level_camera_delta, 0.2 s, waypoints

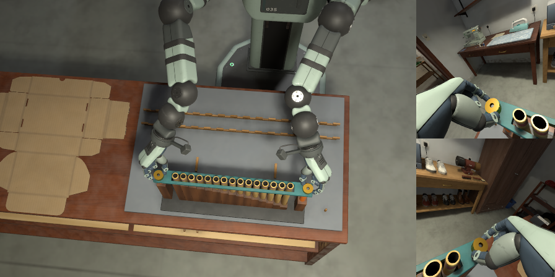R -213 1410 394, 17 91 -37, -91 0 -42, 11, tips 12 23 104, 13 56 105, 6 38 53, -8 36 47. L 207 1407 353, -25 92 -30, -76 1 65, 13, tips 12 -23 104, 13 -60 105, 5 -36 62, -8 -34 55. Base. Camera 1664, -5 94 33, 100 5 0

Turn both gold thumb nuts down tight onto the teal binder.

R500500500500500500489t502513496i502486496m500500500r500500500 L499500500504516497487t502485496i502515496m500500497r500500497 B500500500
